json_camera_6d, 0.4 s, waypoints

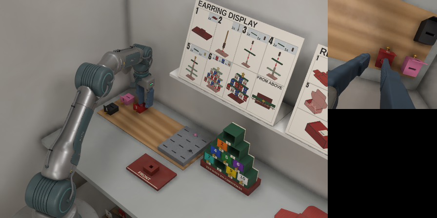R -97 -35 2018, -1 78 62, -72 -43 54, 32. Base. Camera 1277, 0 -78 -62
{"arm": {"position": [-0.097, -0.035, 2.018], "rotation": [-0.689, 0.443, -0.574, -0.725, -0.434, 0.535], "gripper": 0.032}, "base": [0.000, 0.000, 0.000]}

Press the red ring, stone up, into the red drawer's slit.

{"arm": {"position": [-0.100, -0.035, 2.023], "rotation": [-0.689, 0.467, -0.555, -0.725, -0.426, 0.541], "gripper": 0.049}, "base": [0.000, 0.000, 0.000]}
